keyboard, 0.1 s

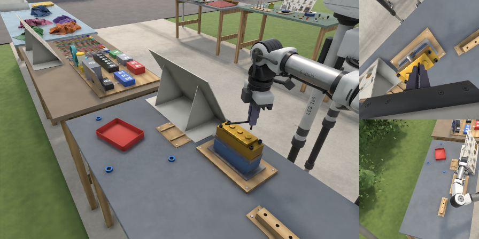R 235 446 623, 1 100 0, 15 -1 -99, 5. Base. Camera 639, 0 58 82, 100 0 0

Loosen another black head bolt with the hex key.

> a14 f1 w17 q6 x5
